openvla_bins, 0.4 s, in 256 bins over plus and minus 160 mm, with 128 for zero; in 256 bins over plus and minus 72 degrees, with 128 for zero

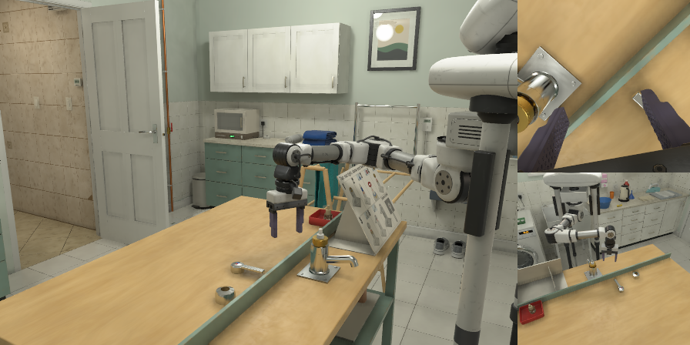R 82 169 1216, 1 98 20, -88 10 -45, 74. Base. Camera 1407, 0 -98 -21

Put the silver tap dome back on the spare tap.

72 157 99 128 82 118 172 128 128 128
